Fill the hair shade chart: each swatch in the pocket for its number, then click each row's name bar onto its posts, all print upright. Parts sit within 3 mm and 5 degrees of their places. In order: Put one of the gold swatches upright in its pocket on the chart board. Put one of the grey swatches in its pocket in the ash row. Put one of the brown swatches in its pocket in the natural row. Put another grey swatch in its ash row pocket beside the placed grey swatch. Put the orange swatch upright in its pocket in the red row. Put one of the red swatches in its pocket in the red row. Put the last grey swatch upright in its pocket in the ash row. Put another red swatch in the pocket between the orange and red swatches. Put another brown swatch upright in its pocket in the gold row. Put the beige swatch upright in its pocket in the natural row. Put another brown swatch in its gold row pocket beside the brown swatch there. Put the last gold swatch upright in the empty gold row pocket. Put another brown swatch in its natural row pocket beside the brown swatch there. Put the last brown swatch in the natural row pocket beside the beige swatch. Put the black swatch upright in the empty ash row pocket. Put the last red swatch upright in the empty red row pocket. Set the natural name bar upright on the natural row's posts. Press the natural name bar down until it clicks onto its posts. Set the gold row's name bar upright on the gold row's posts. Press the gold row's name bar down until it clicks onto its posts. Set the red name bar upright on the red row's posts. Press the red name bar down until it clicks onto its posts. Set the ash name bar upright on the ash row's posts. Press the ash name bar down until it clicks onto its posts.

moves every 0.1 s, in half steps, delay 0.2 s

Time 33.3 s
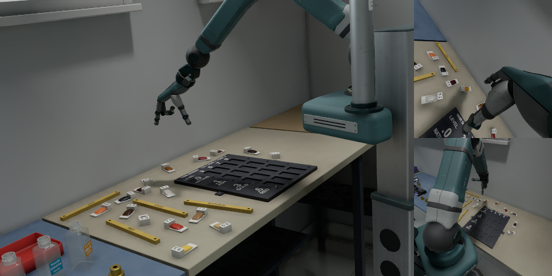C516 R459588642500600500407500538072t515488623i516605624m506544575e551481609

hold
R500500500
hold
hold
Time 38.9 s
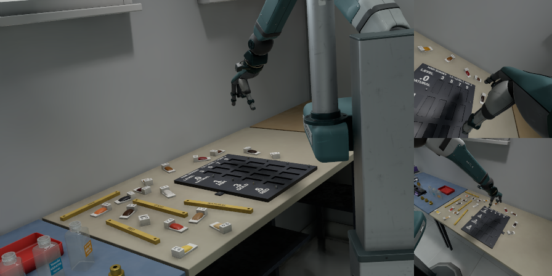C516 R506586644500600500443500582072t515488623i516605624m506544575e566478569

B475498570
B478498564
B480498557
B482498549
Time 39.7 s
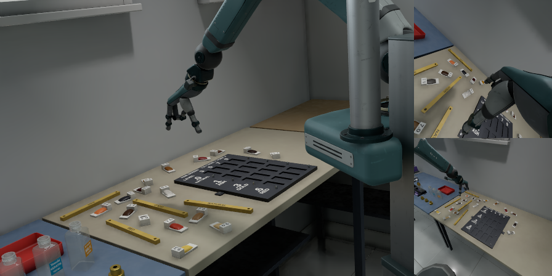C516 R469586592500600500420500560072t515488623i516605624m506544575e549478537

R502500502 B497499506
hold
hold
hold
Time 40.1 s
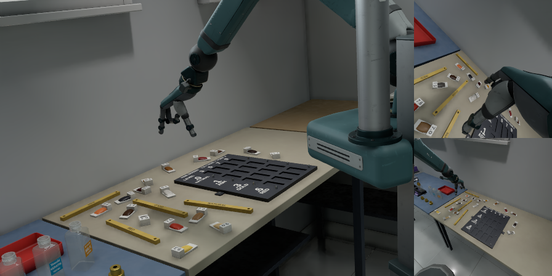C516 R467586587500600500419500558072t515488623i516605624m506544575e548478534

hold
hold
hold
R501496484500496500500 B500500500
R504494462500492498500
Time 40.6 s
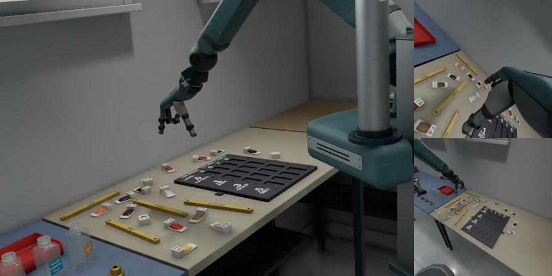C516 R467586587500600500419500558072t515488623i516605624m506544575e548478534

R507500438502488498500
R509506422503482497500
R512514406503478497500
R514522399503478497500
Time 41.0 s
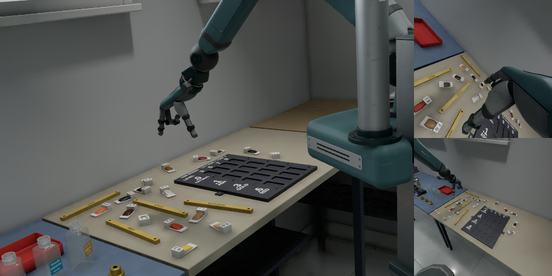C516 R469587575502600502414501550072t515488623i516605624m506544575e549474528

R517528395503476497500
R518534398503476497500
R517538410503478497500
R514538427503480497500
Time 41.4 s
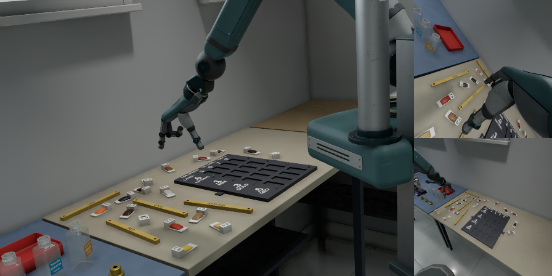C516 R472591556503600505407501536072t515488623i516605624m506544575e549471521

R511536451502486498500
R506532471500494498500
R501520486
R499506496500500500500
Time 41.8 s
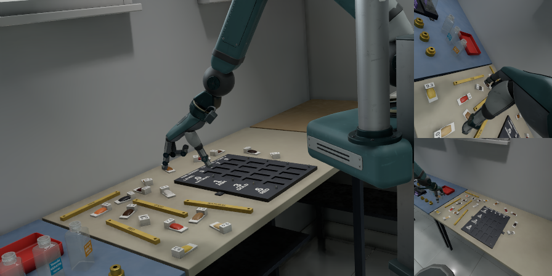C516 R475600543504600508403502524072t515488623i516605624m506544575e546473518

hold
hold
hold
B506500500
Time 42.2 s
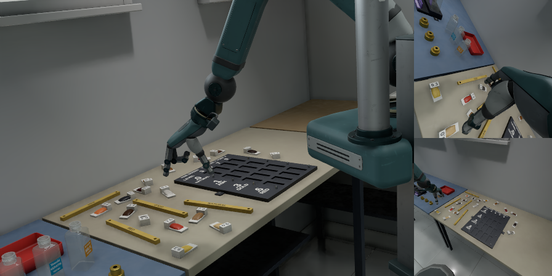C516 R475601542505600508403503524072t515488623i516605624m506544575e545473518

B517500500
B530500501
B541500503
B550500503
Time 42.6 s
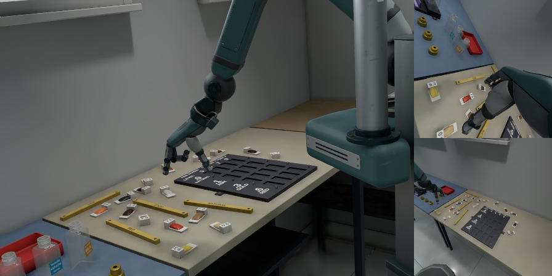C516 R473601549504600508403502524072t515488623i516605624m506544575e543473525

B556500503
B561500502
B563501501
B563500501
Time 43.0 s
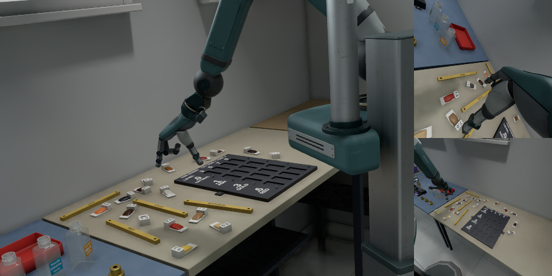C516 R466601568505600508403502524072t515488623i516605624m506544575e535473547

B559500499
B554500500
B546500501
B537500500
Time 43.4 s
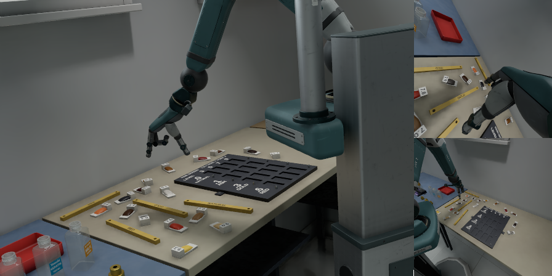C516 R455601596505600508403503524072t515488623i516605624m506544575e526473572

B526500500
B514500500
hold
hold
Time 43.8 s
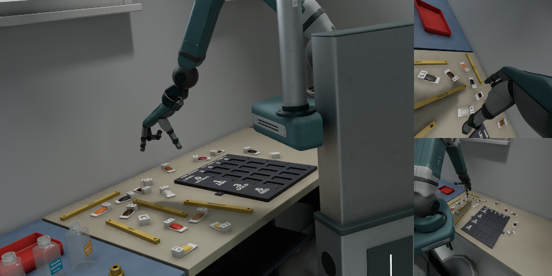C516 R451601607505600508403503524072t515488623i516605624m506544575e521473583

hold
hold
hold
hold
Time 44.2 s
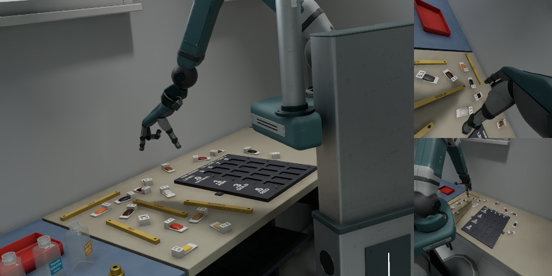C516 R451601607505600508403503524072t515488623i516605624m506544575e521473583

hold
hold
R502498480500494500500t500505501i499495501
R505498456502488498500t500512501i499489501
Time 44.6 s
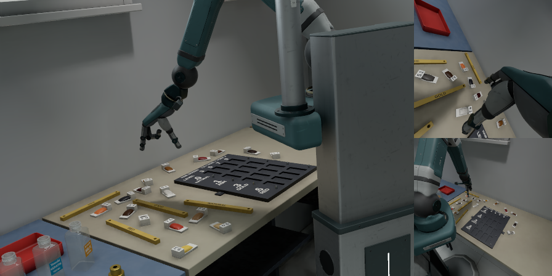C516 R451601607505600508403503524072t515488623i516605624m506544575e521473583

R509504428502480498500t500513501i500487501
R514512407504474499500t500513500i500487500
R517518391505468497500t500512500i500487500
R519524381505466497500t500513500i500487500
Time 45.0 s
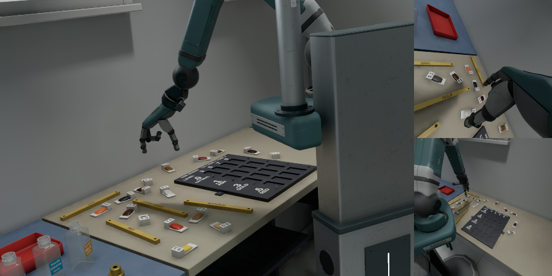C516 R453602596504599510401503513053t515500624i515593625m506544575e521472577

R521528376505464497500t500513500i500487500
R523532376505462497500t500511500i500488500
R523534376505460497500t500510500i500488500
R523536374506460499500t500509500i500495500
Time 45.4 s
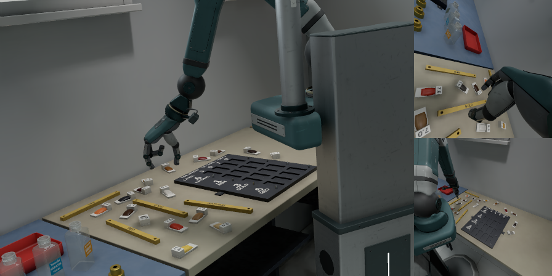C516 R457607571503599516401505486030t515515624i515577625m506544574e518473567

R523540374506460499500t500508500i500495500
R523544376504460499500t500508498i501489497m500500499
R522548378504460499500t500502500i500498500m500499500
R521552382504462501500t501512497i502489497m500500499
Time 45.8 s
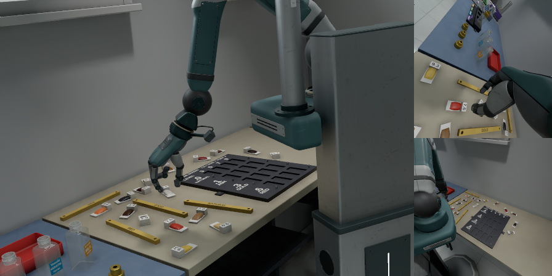C516 R462617542498598521412508454013t515527624i515566625m506544574e513478553

R520552396504466501500t500498500i500504501m500500501
R517552414504472501500t501509498i501492498m500500499
R513546439502482500500t499494502i498507502m500500501
R510536463500490500500
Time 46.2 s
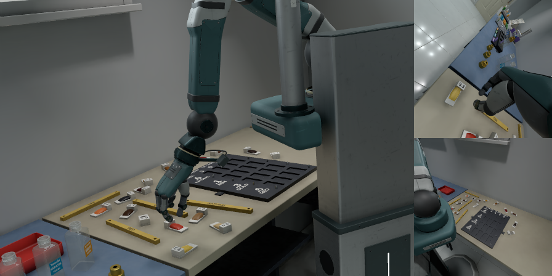C516 R466627523492597524425510435006t516531623i516562624m506543574e509488538

R506522483
R502510492
Rt500499500
hold
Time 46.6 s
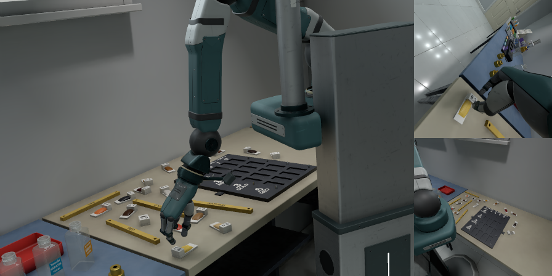C516 R467633517491597524429511430012t515528625i515566625m506544575e507493534

R502500500
hold
R500502500
R498504502
R495506503
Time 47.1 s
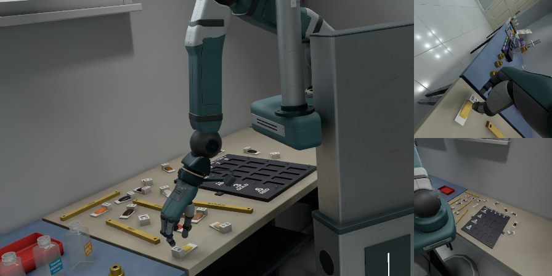C516 R467634516491597524429510430013t515527624i515567625m506544575e507493534

R495508503502498500500
R495510503
R495510503
R495508503500500502500
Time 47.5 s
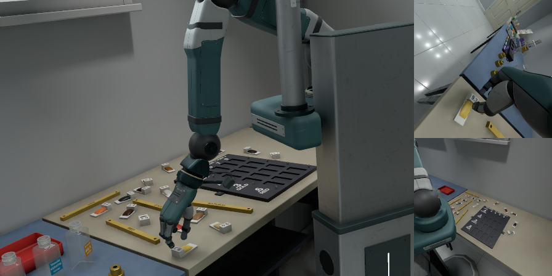C516 R466636517490596525430511430013t515527624i515567625m506544575e505495534

R495508503
R498510502
R500510500
R500508500
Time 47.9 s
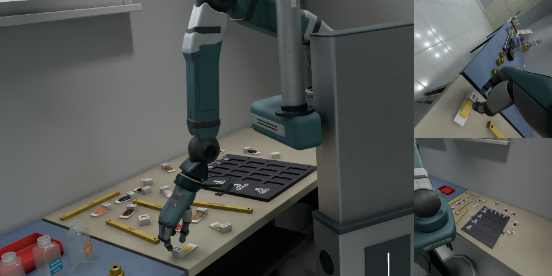C516 R465638517490596525430511430013t515527624i515567625m506544575e504497534

R500508500
R500510500
R500510500
R502510500
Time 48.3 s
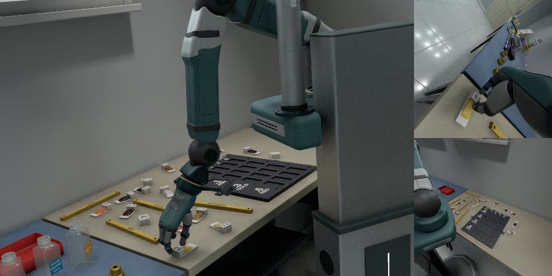C516 R465640517489596525430510430013t515527624i515567625m506544575e503499534

R502510500
R500500500
hold
R500500500
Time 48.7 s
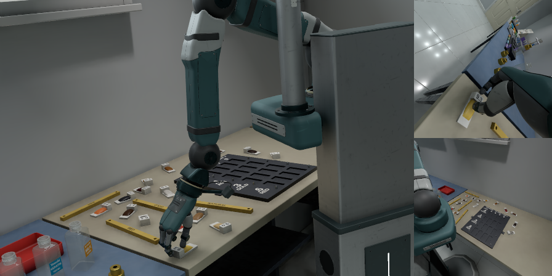C516 R465641517490596525430511430013t515527624i515567625m506544575e503499534

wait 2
Rt501500500
hold
R502496500
R502492498
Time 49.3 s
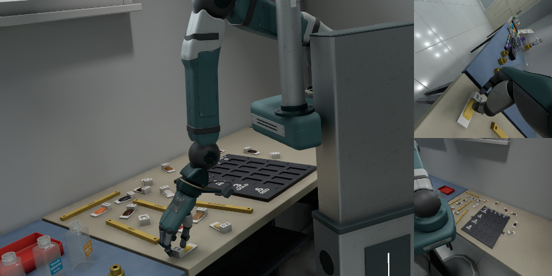C516 R465641517490596525430510430013t515527624i515567625m506544575e503499534

R507492495
R512498492500498500500t500505500i501495500
R510506494
R504510499t499505500i500494500
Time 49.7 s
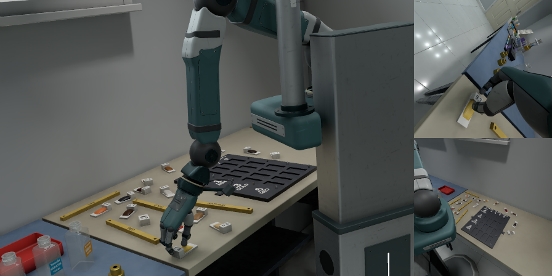C516 R466639516489596524430510429012t516528624i515566626m506544575e504498533

R502508500t499505500i500495500
Rt500501499i500498499
Rt501505498i501494498m500500498
Rt501506498i501493498m500500497
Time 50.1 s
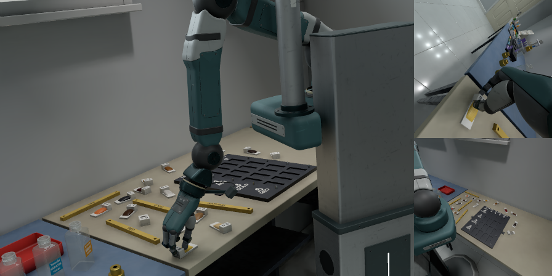C516 R467641516489596524430510429006t515531625i515562626m506544575e503499533

Rt501507498m500500497
Rm500500497
R500498500m500500497
R500490500m500500497
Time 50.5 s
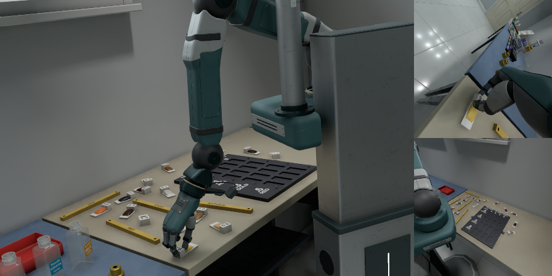C516 R467641516489596524430510429005t515532624i515561626m506544571e503499532

R499480504
R498476520500504498500m500500497
R495478542500510498500
R491482568500516498500
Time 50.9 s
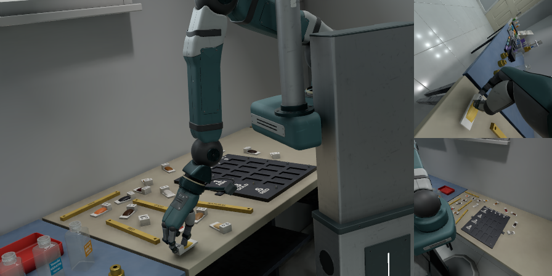C516 R467637519490596525429511431005t515532624i515561626m507544568e505496534

R490484592500522498500m500500497
R492486611500526498500
R498488622502528498500
R505490628502530498500
